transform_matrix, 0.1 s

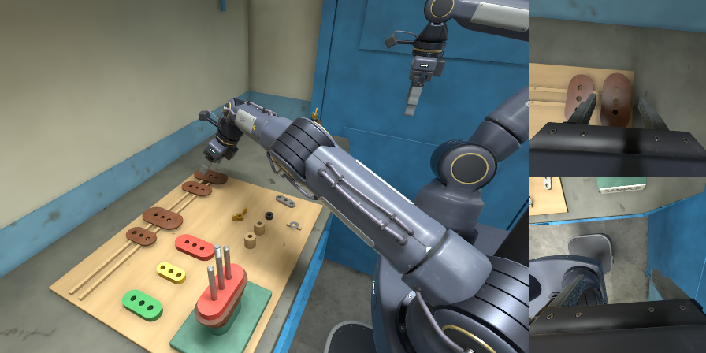R 199 -321 288, 0 0 -100, 0 -100 0, 110. L 713 -111 67, 50 -1 -87, -2 -100 0, 71. Base. Camera 250 502 534, 34 -76 -56, -91 -42 2
right matrix: 1.000 -0.001 -0.002 0.199 -0.001 -1.000 0.001 -0.321 -0.002 -0.001 -1.000 0.288; gripper: 0.110
left matrix: 0.865 -0.018 0.501 0.713 -0.017 -1.000 -0.007 -0.111 0.501 -0.002 -0.865 0.067; gripper: 0.071
base: 0.000 0.000 0.000

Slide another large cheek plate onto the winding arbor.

right matrix: 1.000 -0.001 -0.001 0.199 -0.001 -1.000 0.000 -0.321 -0.001 0.000 -1.000 0.288
left matrix: 0.866 -0.010 0.500 0.713 -0.010 -1.000 -0.002 -0.110 0.500 -0.003 -0.866 0.053
